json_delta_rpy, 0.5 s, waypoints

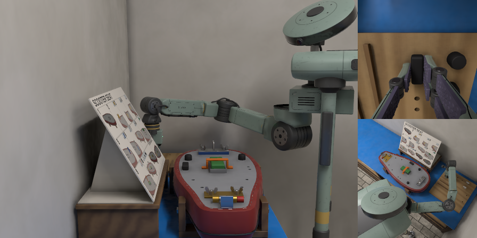R 755 89 33, 0 0 -100, 93 36 0, 18. Base. Camera 68 1431 451, 39 -91 -15, -92 -39 -2

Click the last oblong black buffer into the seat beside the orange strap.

{"arm": {"position": {"x": -127.0, "y": 59.9, "z": 131.9}, "grip": 0.07}}
